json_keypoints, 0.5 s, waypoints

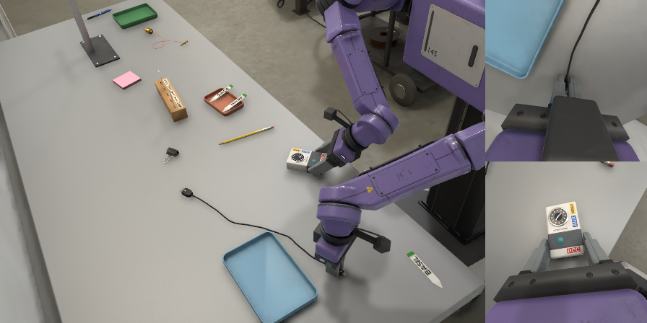R 510 -23 21, 46 -48 -74, -72 -69 0, 64. L 652 261 13, 0 0 -100, -89 -46 0, 10. Camera 979 678 862, -25 -67 -70, -89 44 -11
{"right": {"points": [454.5, 34.7, 110.6, 540.2, 5.6, 21.4, 479.6, -52.2, 21.3]}, "left": {"points": [651.9, 261.9, 133.2, 639.1, 254.5, 13.2, 665.5, 268.2, 13.3]}}

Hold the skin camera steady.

{"right": {"points": [427.5, 17.3, 109.4, 515.7, 28.7, 20.2, 491.7, -44.2, 20.2]}, "left": {"points": [649.2, 227.0, 163.4, 640.2, 222.7, 43.4, 657.9, 232.1, 43.4]}}
